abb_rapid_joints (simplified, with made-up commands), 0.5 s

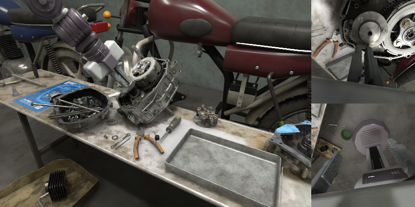R joints 138 4 -85 115 -72 46 -149, 306 43 493, 0 0 -100, 0 -100 0, 104. L joints 54 102 -97 104 -10 -8 20, 375 610 155, 59 10 -80, 72 37 58, 8. Torso joints 529. Camera 287 14 406, 25 85 -47, 96 -29 0
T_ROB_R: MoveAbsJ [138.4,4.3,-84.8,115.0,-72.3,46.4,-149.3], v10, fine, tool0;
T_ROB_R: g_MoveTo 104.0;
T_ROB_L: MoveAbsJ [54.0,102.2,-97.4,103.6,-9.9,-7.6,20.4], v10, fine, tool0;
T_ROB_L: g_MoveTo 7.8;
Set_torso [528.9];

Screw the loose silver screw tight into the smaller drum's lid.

T_ROB_R: MoveAbsJ [138.7,4.3,-84.7,114.6,-72.4,46.9,-149.7], v10, fine, tool0;
T_ROB_L: MoveAbsJ [49.0,102.6,-95.0,103.9,-7.0,-7.2,-22.6], v40, fine, tool0;
T_ROB_L: g_MoveTo 23.1;
Set_torso [526.0];
